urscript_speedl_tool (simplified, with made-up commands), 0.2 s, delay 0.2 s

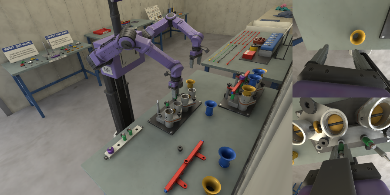R 135 673 924, -1 100 0, -67 -1 -74, 20. L 338 612 1237, 0 100 0, -80 0 -60, 78. Base. Camera 781, -6 59 81, 100 10 0

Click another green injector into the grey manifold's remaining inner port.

right: speedl(in_tool([0.001, -0.002, 0.002, 0.00, 0.00, 0.00]), a=5)
right: rq_move(255)
left: speedl(in_tool([0.000, 0.000, 0.000, 0.00, 0.00, 0.00]), a=5)
left: rq_move(43)
set_base([0.000, 0.000, 0.00])
